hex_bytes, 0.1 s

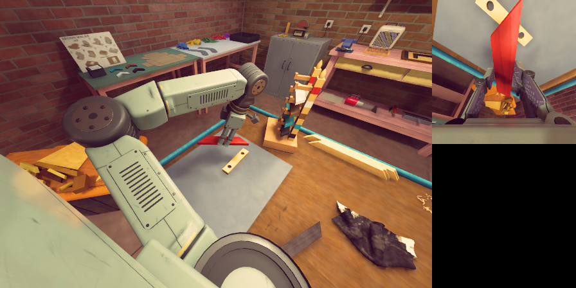R 33 399 423, -26 96 7, -7 6 -100, 36. Base. Head 29 46. Camera 562, 0 72 70, 100 0 0

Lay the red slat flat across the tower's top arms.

85777477185E80E8E1FDA800800800800800
